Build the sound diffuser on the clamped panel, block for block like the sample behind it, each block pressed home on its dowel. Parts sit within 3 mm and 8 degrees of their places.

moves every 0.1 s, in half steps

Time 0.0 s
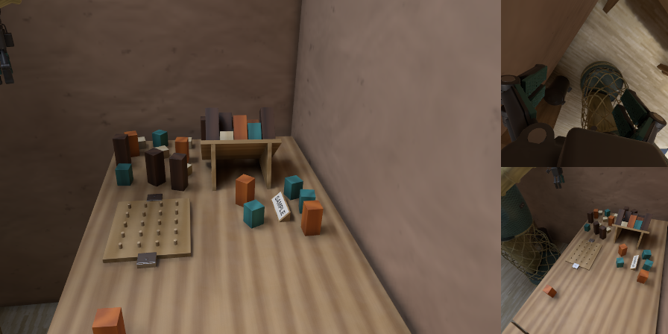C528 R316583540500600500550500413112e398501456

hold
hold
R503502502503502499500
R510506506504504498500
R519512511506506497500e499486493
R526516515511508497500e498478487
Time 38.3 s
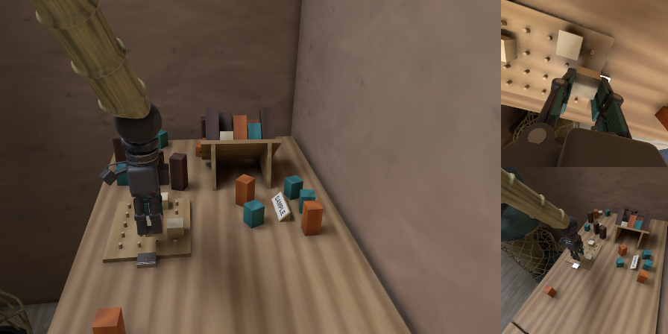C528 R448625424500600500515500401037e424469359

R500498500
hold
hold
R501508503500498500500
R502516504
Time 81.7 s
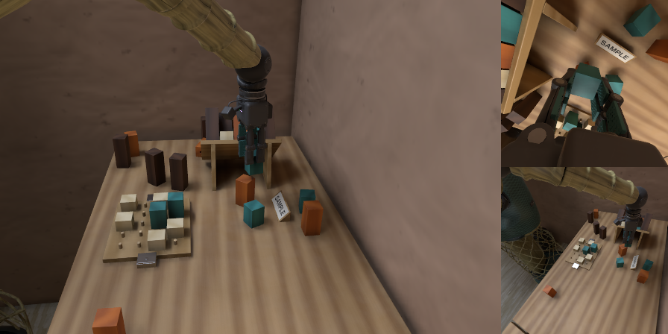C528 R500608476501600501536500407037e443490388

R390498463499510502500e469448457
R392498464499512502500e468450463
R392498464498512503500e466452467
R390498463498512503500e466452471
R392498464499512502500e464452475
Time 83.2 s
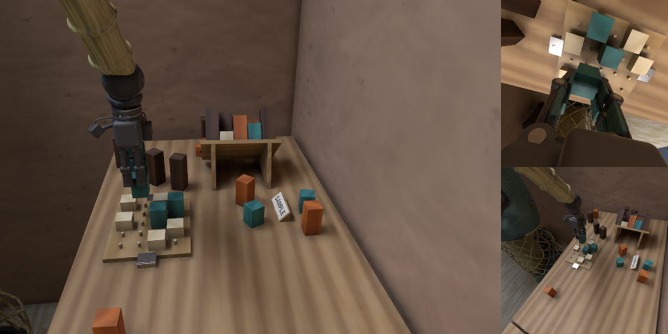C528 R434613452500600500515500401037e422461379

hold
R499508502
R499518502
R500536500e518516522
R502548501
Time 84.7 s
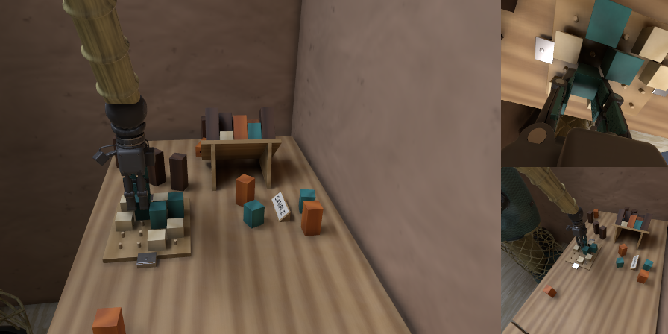C528 R434630453501600500514500401037e428468392

R500508500
R498496499
R498494499
hold
R499494502
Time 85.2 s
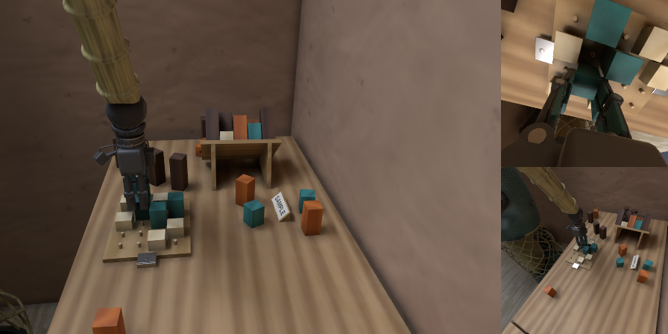C528 R434630453501600500514500401037e428468393

hold
R499494502500500500513
hold
hold
hold
hold
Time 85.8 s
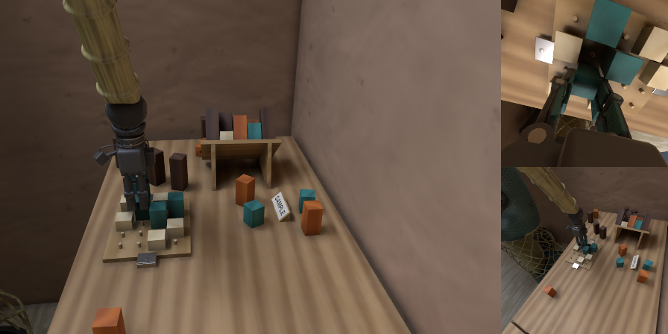C528 R434630453500600500514500401037e428468393

hold
hold
R498500499
R500496500500500500512
R503474499
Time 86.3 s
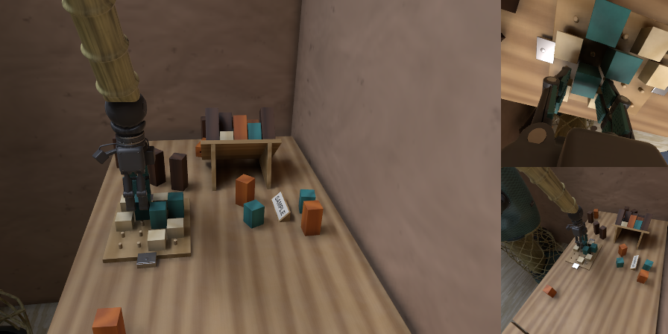C528 R434629453500600500514500401053e427467392

R509450500e490488446
R535440506500502500500
R566448510
R591466515499504502500e517524454
R602486514500504500500e527538472
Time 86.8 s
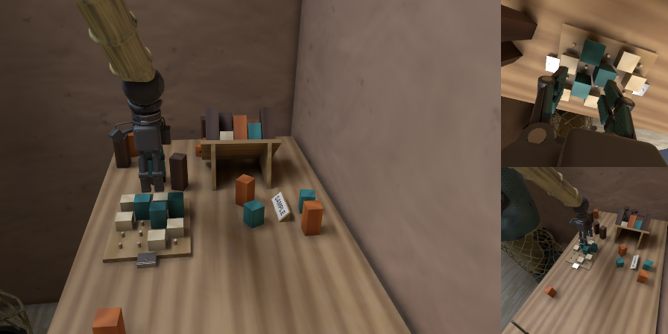C528 R447616455500600500513500401062e427468378

R607498515500506500500e531542490
R608502516500506500500e531542502
R607502517501506498500e531542506
R607504517501506498500e531542511
R607504517501506498500e530544517
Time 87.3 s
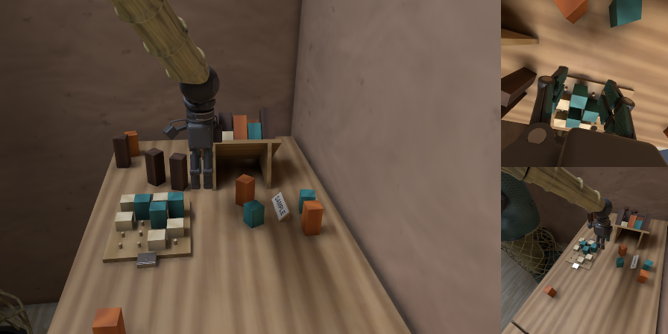C528 R476616459499600500508500400062e436480377

R607504517501506498500e529544521
R606504516499506497500e529544526
R607502517499506497500e529546530
R607504517501506498500e527550534
R607504517501506498500e528554536
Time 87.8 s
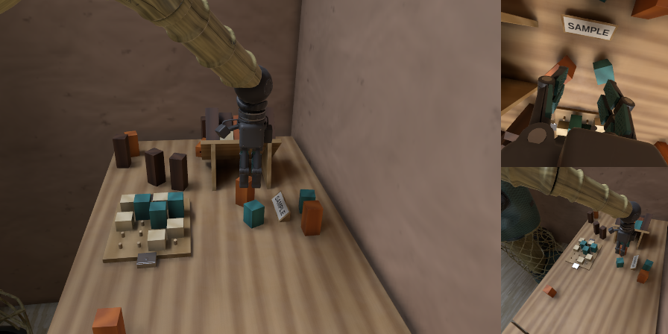C528 R506617463499600500502500400062e444493384

R607504517499506497500e526554540
R607504517499506497500e523556548
R606508516499506497500e523564552
R599512517
R577518514501502498500
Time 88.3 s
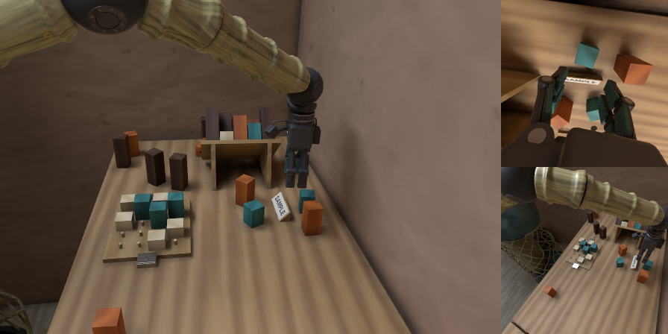C528 R534619468499600500497500400062e451510398

R550522510
R522514506
R505504503500500496500
hold
hold
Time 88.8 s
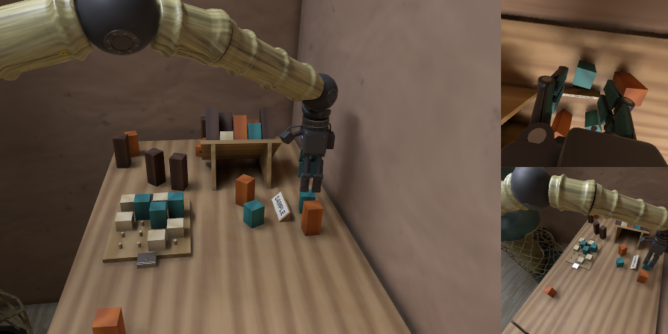C528 R541622469500600500496500400062e453517402

hold
hold
hold
R498498503
hold
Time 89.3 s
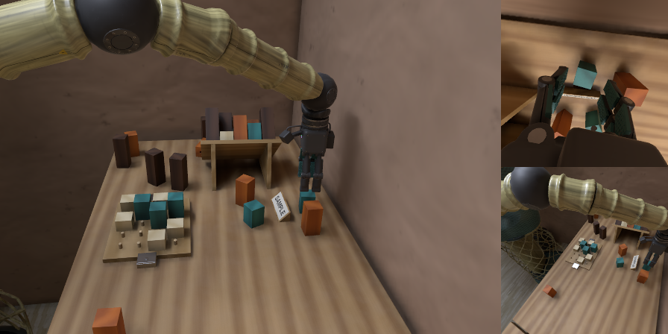C528 R541622469500600500497500400062e453517402

hold
hold
R499516502
R499534502
R499544502
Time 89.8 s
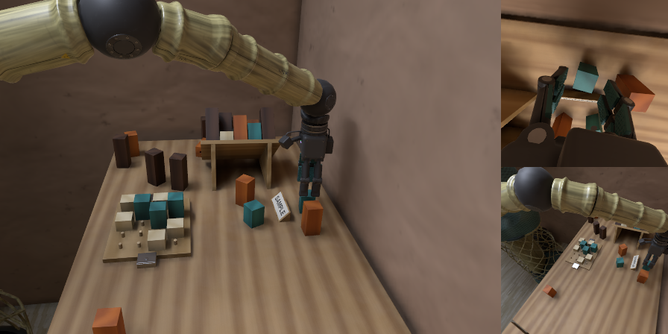C528 R541627469500600500496500400062e453519403

R500540500500500500486
R500528500
R499514502
R497506501
R497502501
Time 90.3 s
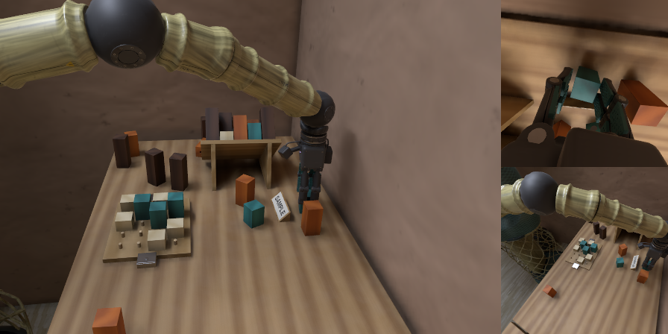C528 R541632469500600500496500400048e454522405

hold
R499498502500500500460
R499498502500500500460
R498498499500500500460
R498500499500500500490
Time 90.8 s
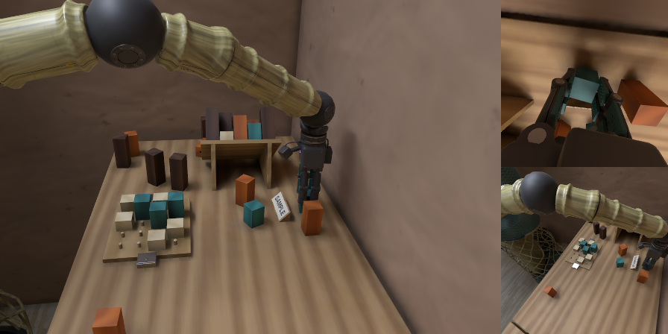C528 R541632469500600500496500400037e454522405

R500494500500500500490e501502494
R499472502500500500490e499490490
R494448499
R477426492
R458420481
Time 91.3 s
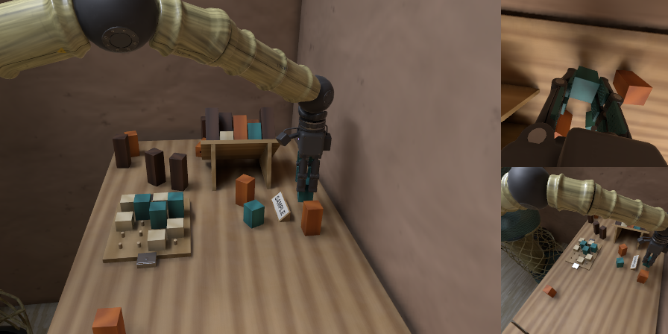C528 R539623469500600501496501400037e452516401

R434436470500498500500e479420440
R418462462499496502500e476428429
R408484459499496502500e474438428
R405496457499494502500e474446432
R403500456499494502500e474452437
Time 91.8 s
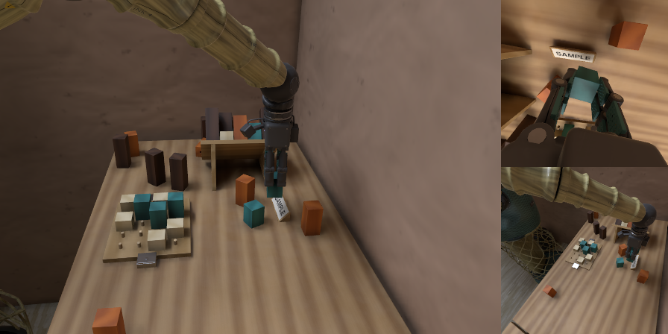C528 R518614459501600501500501400037e446496382

R403500456499494502500e472456440
R403502456499494502500e473460443
R403502456499494502500e472462445
R404500459499494502500e470464448
R403502456499494502500e469468450
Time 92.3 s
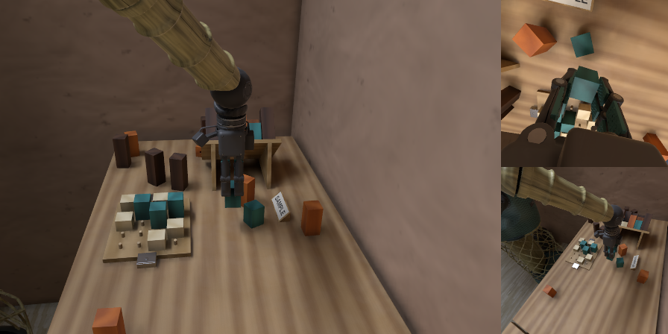C528 R492614447501600501505501400037e437485367

R403502456499494502500e468468452
R405500457499494502500e468470454
R405502457499494502500e466470458
R405502457499494502500e465472460
R403502456499494502500e464472461
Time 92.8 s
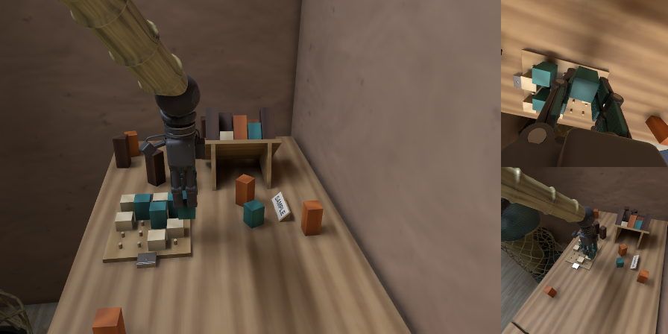C528 R464615434501600501512501401037e428476354

R405502457499494502500e466472467
R406506458499496502500e467474472
R410512460499496502500e472478480
R432516470e484486491
R456520480e496494502
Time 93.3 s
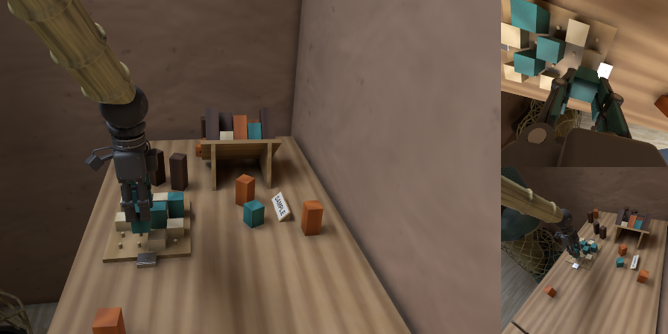C528 R442618424501600501515501401037e420469348

R482514492e501500505
Re501502503
hold
hold
R497506501500502500500
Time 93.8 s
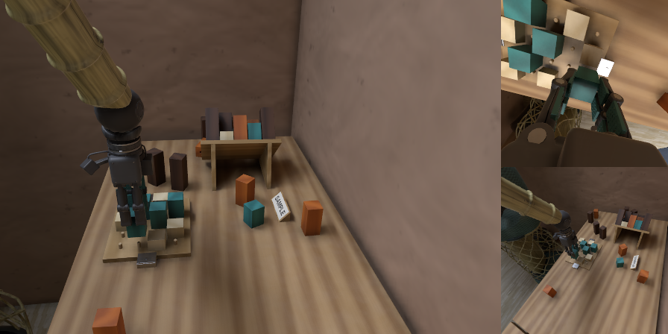C528 R441619423500600501515501401037e420469348

R497518501
R497528501
R499534502e521514524
R499530502e520516518
R498524499e515512513
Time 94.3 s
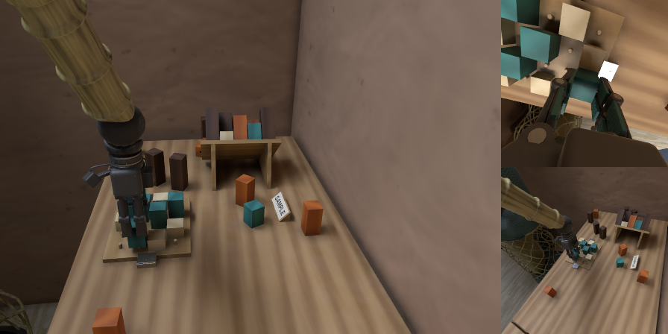C528 R440627423500600501514500401037e424472354

R498520499e513510514
R497520501e512510516
R499518502e512510516
R499518502e513510514
R497520501e512510516
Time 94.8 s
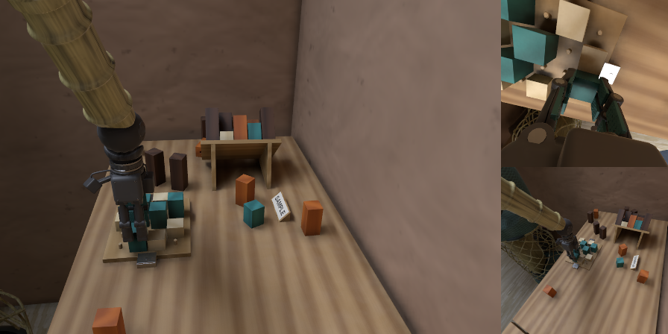C528 R440629423501600500514500401037e427473356

Re509510512
R498508499
R498496499
R497494501
hold
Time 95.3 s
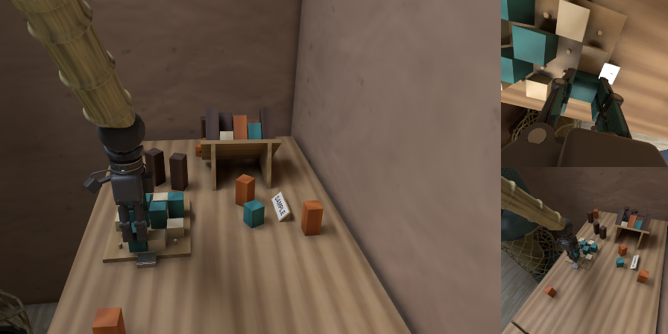C528 R440629423501600500514500401037e426472357

hold
R499494502499500502513
hold
hold
hold
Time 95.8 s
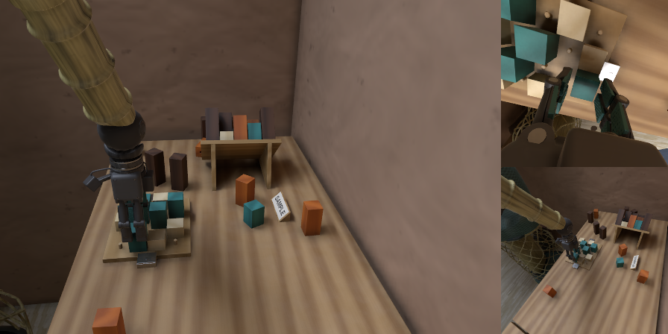C528 R440629423500600500514500401050e426472356

R502488501500500500512
R507468504e484492472
R524458511500498500500e486498469
R551462524500492500500e500510479
R577474535500486500500e516522493
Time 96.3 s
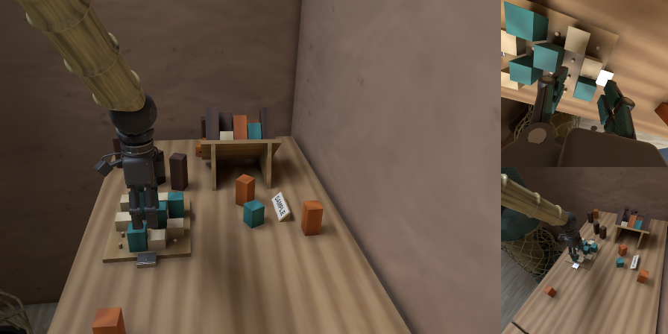C528 R448620427500600500518500402062e424472351

R589488542500482500500e528532504
R591496543500480500500e533538514
R591498543501478498500e536540521
R591500543501478498500e537540524
R592502541501476498500e536540530
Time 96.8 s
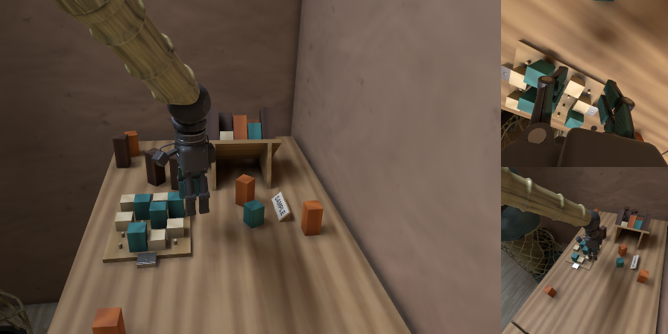C528 R473620438499600500537500407062e433482355

R592504541501476498500e534542533
R591502543501478498500e535542536
R589502542501480498500e533540539
R589504542499480497500e532540546
R576506536499484497500e527538541
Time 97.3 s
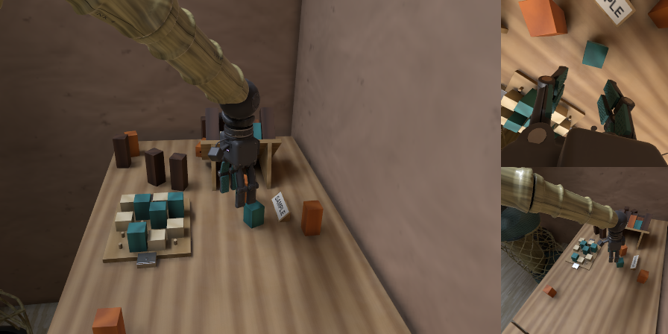C528 R495620448499600500553500415062e442494366

R556508527501492498500
R532508516
R512504507
R501500503
hold
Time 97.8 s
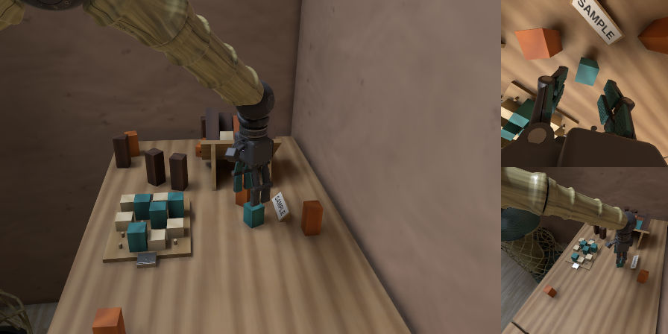C528 R504622452500600500556500417062e445498371

hold
R500518500
R500536500500498500500
R499542502
R501538503501500498486
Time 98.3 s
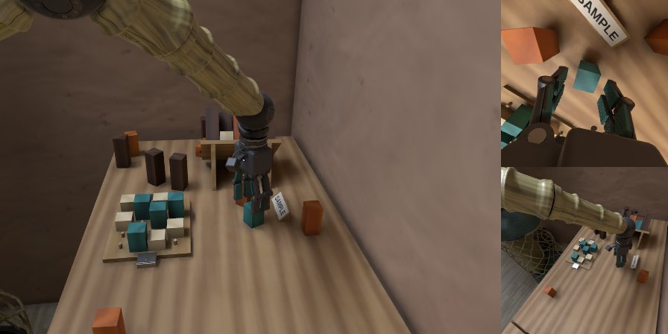C528 R504629452500600500557500418062e447501373

R500528500e507516504
R498514499e504512500
R497504501e502504501
Re502502501
R499500502
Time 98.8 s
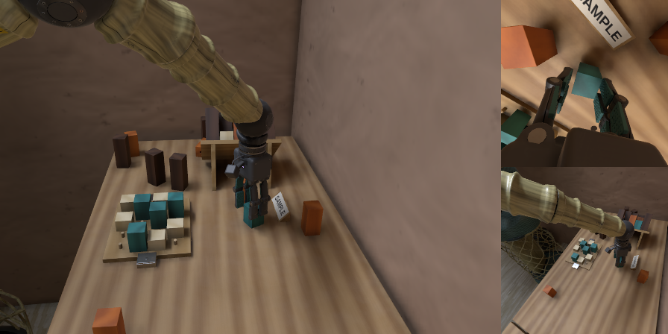C528 R504632452500600500557500418048e448503373

R500500500500500500460
R500500500500500500460
R500498500500500500460
R497498501500500500463
R497494501
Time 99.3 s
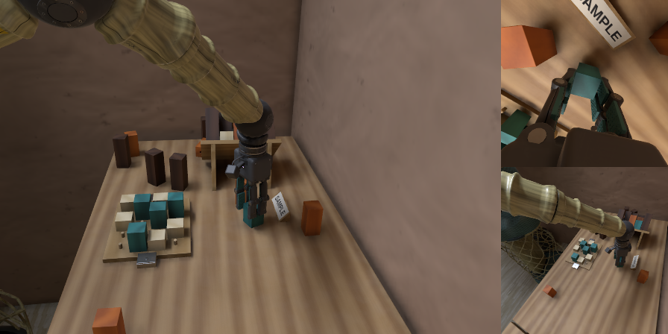C528 R504632452500600501557500418037e448503373

R496472500
R489448499
R466432492500502500500e476456470
R440432484497506501500e468448459
R418446479499512502500e465446457
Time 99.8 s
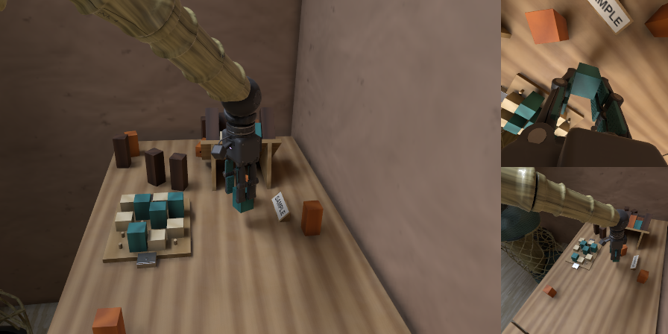C528 R497620450501600500555500417037e442494367

R404464478499516502500e463446460
R398478477499518502500e461450464
R396482473499520502500e461452468
R396484473499520502500e461452471
R396484473499520502500e461452475
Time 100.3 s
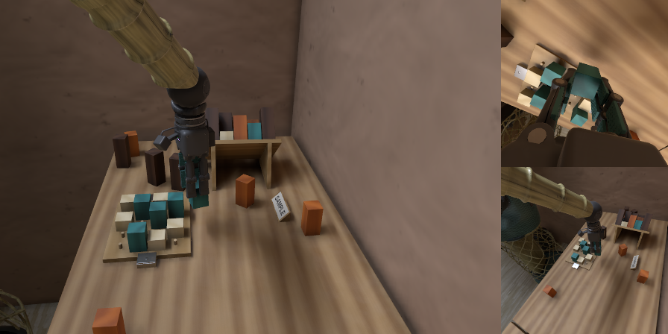C528 R468613442501600501539500408037e432480357

R397486476499520502500e461454480
R397486476499520502500e459454483
R396486473499520502500e457454487
R396488473499520502500e458454490
R398494474499518502500e463458497
